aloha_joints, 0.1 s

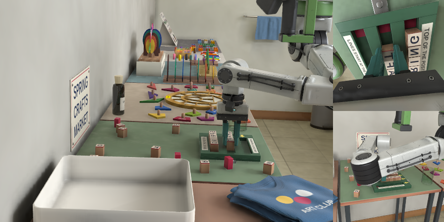R joints -100 76 92 123 -77 -96 69, 597 213 41, 0 0 -100, 100 -1 0, 24. Torso joints 327. Base. Camera 769 1767 508, 2 -97 -24, -100 -3 3
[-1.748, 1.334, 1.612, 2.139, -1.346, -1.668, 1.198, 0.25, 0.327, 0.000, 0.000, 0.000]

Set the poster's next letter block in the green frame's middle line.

[-1.747, 1.327, 1.621, 2.141, -1.335, -1.664, 1.194, 0.00, 0.327, 0.000, 0.000, 0.000]
